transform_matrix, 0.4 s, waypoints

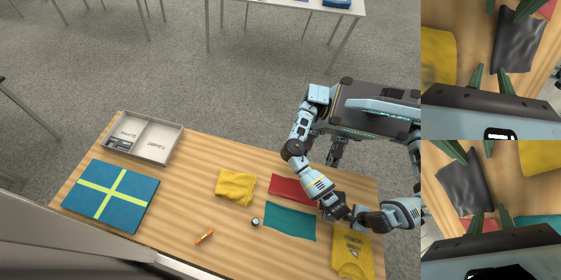R 561 -69 31, -31 15 -94, 95 -1 -32, 32. L 558 36 26, -32 -13 -94, -95 0 33, 32. Base. Camera 1008 -519 1136, -51 -19 -84, -32 95 -2
right matrix: 0.054 0.949 -0.312 0.561 0.989 -0.008 0.146 -0.069 0.136 -0.316 -0.939 0.031; gripper: 0.032
left matrix: 0.038 -0.945 -0.324 0.558 -0.992 0.003 -0.127 0.036 0.121 0.326 -0.938 0.026; gripper: 0.032
base: 0.000 0.000 0.000

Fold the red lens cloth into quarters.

right matrix: 0.027 0.991 -0.129 0.581 0.989 -0.008 0.145 -0.070 0.143 -0.132 -0.981 0.048; gripper: 0.036
left matrix: 0.014 -0.990 -0.142 0.578 -0.992 0.004 -0.126 0.036 0.125 0.143 -0.982 0.043; gripper: 0.036
